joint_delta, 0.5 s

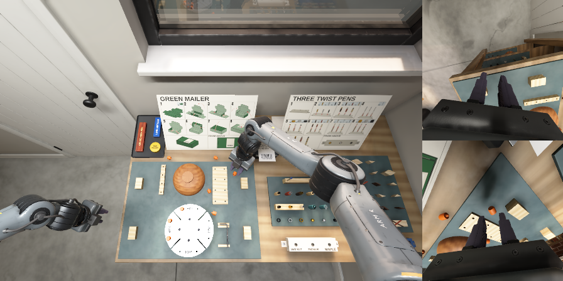R joints 50 14 -84 49 -71 -10 -22, 417 -115 925, -29 13 -95, -62 -78 8, 29. L joints 25 82 -80 113 -39 -25 -6, 220 431 991, 0 0 -100, 92 -40 0, 27. Torso joints 786. Base. Head 0 69. Camera 216 0 1813, 36 0 -93, 0 -100 0

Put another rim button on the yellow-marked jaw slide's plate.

R511475461440513555343500
